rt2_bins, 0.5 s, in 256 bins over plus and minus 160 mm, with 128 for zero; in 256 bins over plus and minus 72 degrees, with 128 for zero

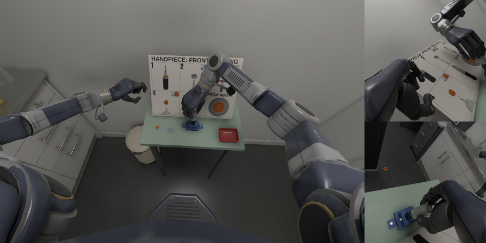R 499 -30 116, 1 0 -100, -65 76 -1, 19, tips 16 30 124, 22 64 125, 4 64 125, -12 59 122, -28 61 109. L 559 201 162, 37 -60 -71, -37 60 -71, 16, tips 17 -25 106, 17 -69 108, 6 -43 75, -10 -40 66, -22 -39 59. Base. Head 3 58. Camera 102 4 692, 52 2 -85, 5 -100 0

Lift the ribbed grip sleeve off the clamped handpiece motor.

0 128 129 129 128 128 164 192 128 113 132 128 139 131 128 133 129 128 130 128 128 130 128 128 128 128 128 128 128 212 128 128 128 128 128 128 128 128 128 128 128 128 128 128 128 128 128 128 128 128
